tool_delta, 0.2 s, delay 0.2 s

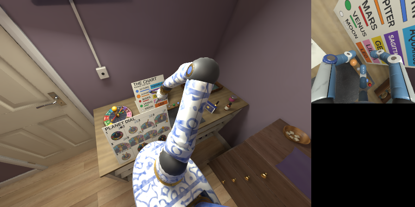R 26 643 605, -20 91 37, 55 -21 81, 40, tips 0 -28 146, 24 14 146, -24 14 146. Base. Camera 808, 0 76 65, 100 0 0

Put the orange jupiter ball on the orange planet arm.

R415502534495507502499t500501500i501500500m500500501 B500500500
